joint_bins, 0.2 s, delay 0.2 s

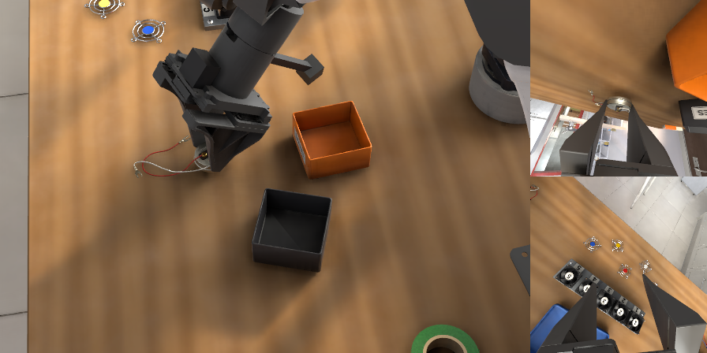R joints -24 -47 149 41 71 115, 307 -306 130, 66 7 -75, 58 -69 44, 75. L joints 53 24 101 39 126 65, 360 12 23, 60 18 -78, -29 96 -1, 37. Camera 433 602 752, -13 -59 -80, -97 25 -2

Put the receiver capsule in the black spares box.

128 128 128 128 128 128 255 129 109 144 119 129 113 114
